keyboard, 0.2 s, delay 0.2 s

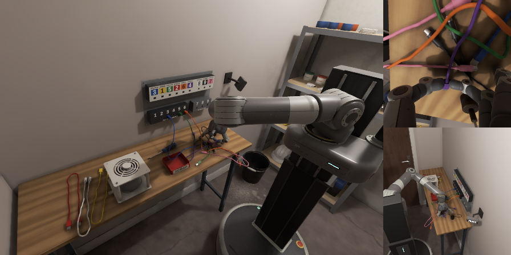R 218 723 956, 10 98 15, -82 -1 57, 8, tips 0 -18 157, 30 108 169, 0 14 159, -30 106 171. Base. Camera 1562, 4 55 84, 100 -7 0

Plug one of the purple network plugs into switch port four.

> a5 r35 s15 k1 q7 j2 x8 thumb 0 -6 4 index 0 -5 2 middle 0 9 8 ring 0 -5 2
